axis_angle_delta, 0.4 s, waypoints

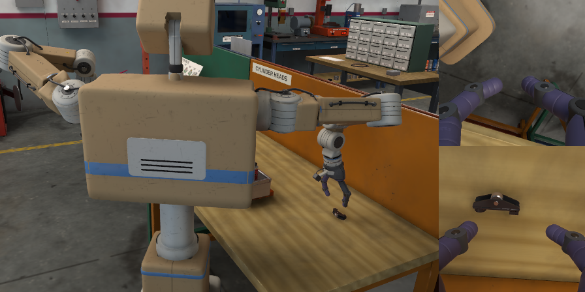R 291 -512 63, 12 -21 -97, 84 54 -2, 69, tips 0 -43 146, 0 43 146. L 284 351 201, 0 0 -100, 56 83 0, 18, tips 0 18 146, 0 -17 146. Base. Camera -1005 -193 750, 93 7 -37, 9 -100 3

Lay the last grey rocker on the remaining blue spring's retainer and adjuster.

right position: -2.0 -1.4 -1.9; rotation: -0.81 -0.58 -0.08 15.6; gripper: 6.9; thumb: 0.0 0.0 0.0; index: 0.0 0.0 0.0
left position: 0.0 0.0 0.0; gripper: 1.8; thumb: 0.0 -0.1 0.0; index: 0.0 0.0 0.0
base: 0.0 0.0 0.0
